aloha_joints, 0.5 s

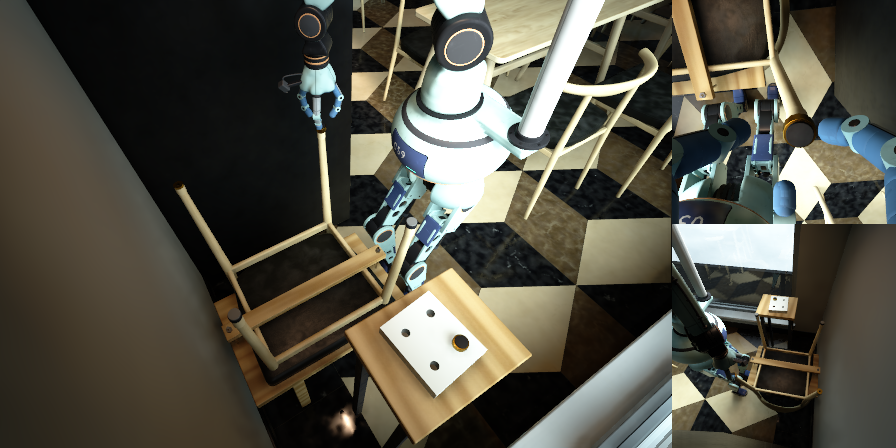R joints 34 15 140 9 21 83, 248 -177 147, 0 0 -100, -57 -82 0, 55, tips 0 -35 147, 31 18 147, -30 18 147. Torso joints 300. Base. Camera 619 564 740, -29 -53 -79, -86 51 -2
[0.593, 0.255, 2.437, 0.156, 0.366, 1.443, 0.39, 0.000, -0.035, 0.147, 0.031, 0.018, 0.147, -0.030, 0.018, 0.147, 0.300, 0.000, 0.000, 0.000]

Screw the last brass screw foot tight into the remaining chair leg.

[0.189, 0.237, 2.403, 0.060, 0.396, 1.426, 0.39, 0.000, -0.035, 0.147, 0.031, 0.018, 0.147, -0.030, 0.018, 0.147, 0.300, 0.000, 0.000, 0.000]
